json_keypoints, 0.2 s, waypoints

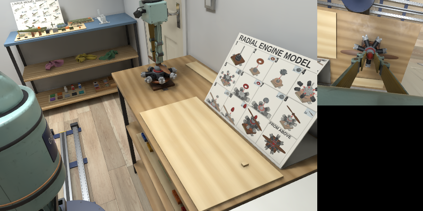R 644 262 943, 0 0 -100, -1 100 0, 32. Camera 292 -753 1353, 26 80 -53, 93 -36 -9
{"arm": {"points": [644.7, 261.3, 1063.2, 644.8, 235.5, 943.2, 644.1, 287.7, 943.3]}}

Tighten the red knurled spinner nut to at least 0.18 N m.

{"arm": {"points": [644.8, 261.4, 1063.2, 644.7, 240.5, 943.2, 644.2, 282.7, 943.3]}}
